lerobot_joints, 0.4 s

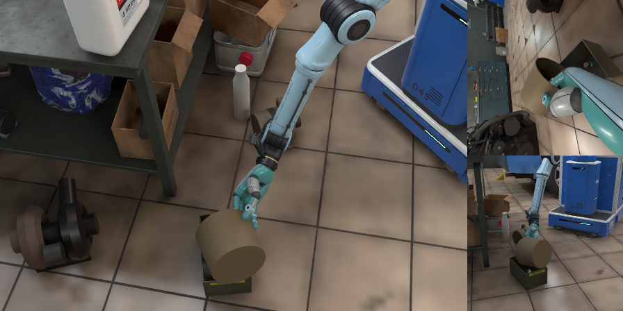R joints 11 90 31 41 -51 -61 142, 1051 40 250, 45 88 13, 72 -28 -63, 0, tips 24 76 133, 25 87 151, 5 88 152, -15 93 146, -36 89 131. Camera 1464 654 1604, -29 -49 -82, -83 56 -4
{"j1.pos": 11.4, "j2.pos": 89.6, "j3.pos": 30.8, "j4.pos": 40.9, "j5.pos": -51.3, "j6.pos": -61.2, "j7.pos": 142.4, "grip.pos": 0, "thumb_x.pos": 24.5, "thumb_y.pos": 75.6, "thumb_z.pos": 132.7, "index_x.pos": 24.6, "index_y.pos": 87.4, "index_z.pos": 151.2, "middle_x.pos": 4.9, "middle_y.pos": 87.8, "middle_z.pos": 152.0, "ring_x.pos": -15.0, "ring_y.pos": 93.3, "ring_z.pos": 146.2, "little_x.pos": -36.2, "little_y.pos": 88.9, "little_z.pos": 130.8}

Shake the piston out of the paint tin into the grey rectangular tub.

{"j1.pos": 13.2, "j2.pos": 94.2, "j3.pos": 28.5, "j4.pos": 37.8, "j5.pos": -53.0, "j6.pos": -64.9, "j7.pos": 145.5, "grip.pos": 0, "thumb_x.pos": 28.1, "thumb_y.pos": 92.0, "thumb_z.pos": 118.4, "index_x.pos": 24.2, "index_y.pos": 72.3, "index_z.pos": 148.6, "middle_x.pos": 5.1, "middle_y.pos": 75.4, "middle_z.pos": 149.2, "ring_x.pos": -15.2, "ring_y.pos": 81.7, "ring_z.pos": 144.1, "little_x.pos": -31.1, "little_y.pos": 101.3, "little_z.pos": 129.3}
